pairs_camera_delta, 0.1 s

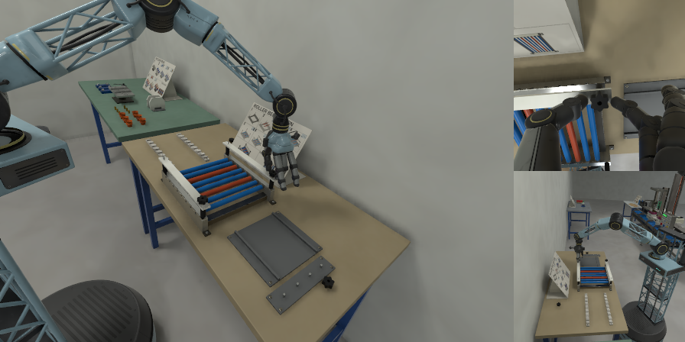R 67 -1 989, -10 84 54, 51 51 -70, 39, tips 0 -32 176, 30 110 168, 0 30 178, -30 110 169. Base. Camera 1519, 10 -84 -53

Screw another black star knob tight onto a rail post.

position x=+1 y=-4 z=-3 grip=+1 thumb thumb_x=+0 thumb_y=+0 thumb_z=+0 index index_x=+0 index_y=+13 index_z=-10 middle middle_x=+0 middle_y=+0 middle_z=+0 ring ring_x=+0 ring_y=+10 ring_z=-8 | base forward=+0 left=+0 turn_left=+0.0
